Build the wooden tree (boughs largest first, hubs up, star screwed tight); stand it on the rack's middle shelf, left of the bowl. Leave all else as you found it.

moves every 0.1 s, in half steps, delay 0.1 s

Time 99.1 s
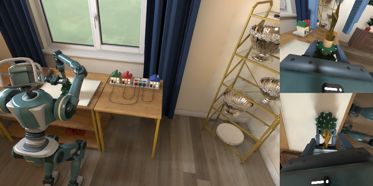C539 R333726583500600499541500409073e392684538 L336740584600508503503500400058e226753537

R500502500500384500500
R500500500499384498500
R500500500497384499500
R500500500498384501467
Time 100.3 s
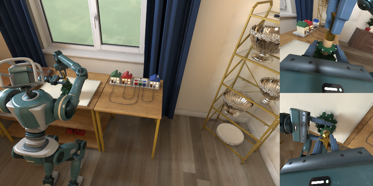C539 R333726583500600500588500548019e392690540 L336740584600508502502500400058e226753537

hold
hold
hold
R497500499500530500500
R497500499500562500500
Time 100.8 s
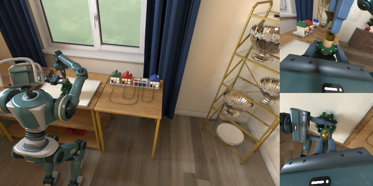C539 R333726583500600500588500548012e392690540 L336740584600508502502500400058e226753537

R497500499500590500500e498484495
R496500500500610500500
R496500500500622500500
R496500500500622500500
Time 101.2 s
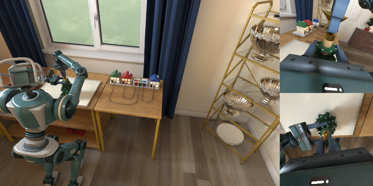C539 R333726583500600500600500493012e392688539 L336740584600508502502500400058e226753537

R496500500501604502500
R496500500501584502500
R496500500500558500500
R496500500500538500500
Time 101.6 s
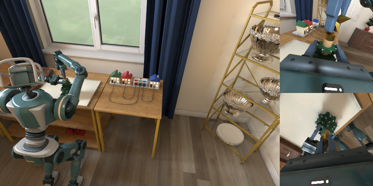C539 R333726583500600500570500429012e392686539 L336740584600508502502500400058e226754537

R496500500500530500500
R497500499500528500500
R497500499500528500500
R496500502500528500500
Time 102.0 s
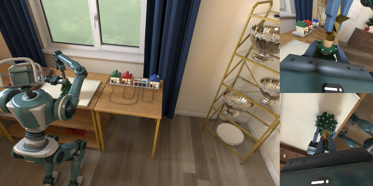C539 R333726583500600499553499415012e392686539 L336740584600508501501500400058e226754537

R496500502500526500500
R496500500500526500500
R496500500501528502500
R496500500501528502500
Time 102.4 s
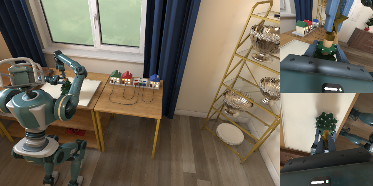C539 R333726583500600499538499408012e392685538 L336740584600508501501500400058e226754537

R496500502500528500500
R496500502500528500500e498490495
R496500502500528500500
R498500501501528502500
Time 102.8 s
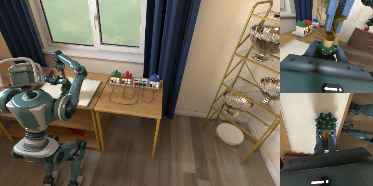C539 R333726583500600499522499402012e391684538 L336740584600508501501499400058e226754537

R498500501501528502500
R498500501500528500500
R496500502500530500500
R496500502500530500500
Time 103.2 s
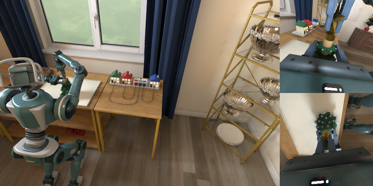C539 R333726583500600499506499400012e392683538 L336740584600508501501500400058e226754537

R500500500500496500500 L500500500500500500500
hold
hold
hold
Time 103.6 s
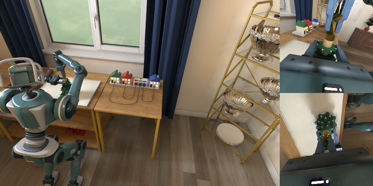C539 R333726583500600499503499400012e392683538 L336740584600508501502500400058e226753537

hold
L500500500500500500527
hold
hold
hold
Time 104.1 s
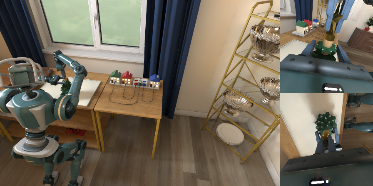C539 R333726583500600499503499400012e392683538 L336740584600508502502500400073e226753537

hold
hold
L496500500
L478498499
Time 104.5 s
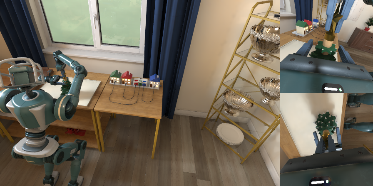C539 R333726583500600499503499400012e392683538 L336740584600508502502500400085e226753537

L454496501
L436496500
R500498500 L423494500
R500488500 L420494497e457486462
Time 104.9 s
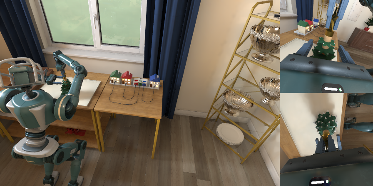C539 R333726583500600499503499400012e392683538 L326739584600508502502500400085e221753533

R500474500500498500500 L419494499e457482462
R498462501500490500500 L424490501499496503500e458474464
R500462500503480501500 L428486506499488507525e455466463
R500462500503472501500 L441484511498476514500e450450461
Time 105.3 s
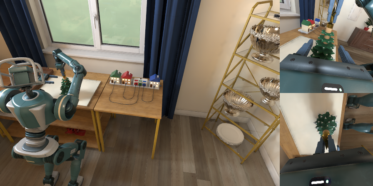C539 R333722583500600499508499400012e390682537 L309737584599510504504499400085e212749525

R502464499502466499500 L449482519497464519500e450436461
R499468498500462500500 L454480519496460521500e454426461
R497472499500460500500 L454478521493460523500
R497472499500462500500 L454478521490460522500
